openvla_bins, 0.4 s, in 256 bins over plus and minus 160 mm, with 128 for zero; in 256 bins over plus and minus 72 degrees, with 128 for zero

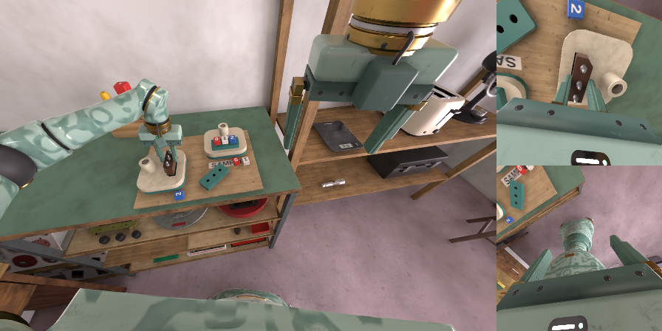R 120 -35 242, 0 64 77, 100 6 -5, 110. L -271 -25 566, -12 68 72, -98 5 -21, 29. Base. Camera 506, 0 -64 -77

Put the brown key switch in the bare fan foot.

128 128 128 128 128 128 255 128 129 132 129 128 128 2 128 128 128
